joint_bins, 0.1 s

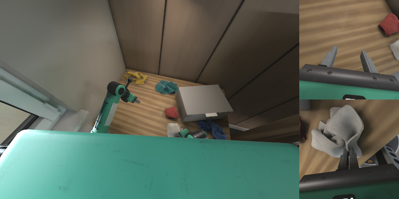R joints -31 20 -16 134 10 -87 84, 262 -205 868, 16 11 -98, -84 -51 -19, 4. L joints 8 11 -16 118 28 -98 -11, 499 126 978, 26 -36 -90, -63 -77 12, 61. Torso joints 814. Base. Head 3 58. Camera 121 3 1591, 53 3 -85, 5 -100 0

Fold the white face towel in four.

130 125 129 132 130 130 129 14 125 129 130 130 130 134 125 140 128 128 128 128 128 128
